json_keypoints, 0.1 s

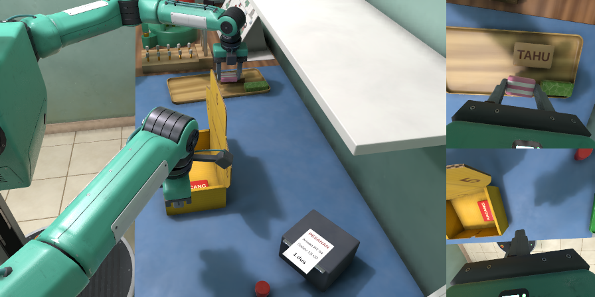R 461 -291 136, 1 17 -99, -2 -99 -17, 0. L 700 322 63, 0 15 -99, 100 -8 -1, 58. Base. Camera 448 -800 706, 16 74 -65, 98 -20 1
{"right": {"points": [460.0, -311.5, 254.4, 461.0, -281.3, 137.9, 460.7, -301.0, 134.5]}, "left": {"points": [699.4, 304.6, 181.7, 738.3, 319.3, 62.6, 660.7, 325.2, 63.5]}, "base": [0.0, 0.0, 0.000]}

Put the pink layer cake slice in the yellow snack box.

{"right": {"points": [460.0, -311.6, 254.5, 461.1, -281.3, 137.9, 460.7, -301.0, 134.5]}, "left": {"points": [664.2, 277.0, 189.2, 703.8, 285.6, 70.2, 631.0, 303.1, 70.8]}, "base": [0.0, 0.1, 0.000]}
